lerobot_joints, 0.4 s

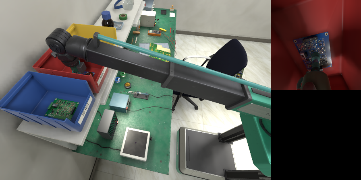R joints -1 103 258 265 0 -103 0, 1027 12 479, 0 -1 -100, 0 -100 1, 0. Torso joints 691. Camera 693 328 927, 13 -55 -83, -98 -20 -1
{"j1.pos": -0.7, "j2.pos": 103.3, "j3.pos": 258.3, "j4.pos": 265.1, "j5.pos": -0.3, "j6.pos": -103.0, "j7.pos": 0.4, "grip.pos": 0, "t1.pos": 691.3}

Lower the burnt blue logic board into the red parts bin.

{"j1.pos": -0.8, "j2.pos": 103.3, "j3.pos": 258.2, "j4.pos": 265.0, "j5.pos": -0.3, "j6.pos": -103.0, "j7.pos": 0.4, "grip.pos": 100, "t1.pos": 691.3}
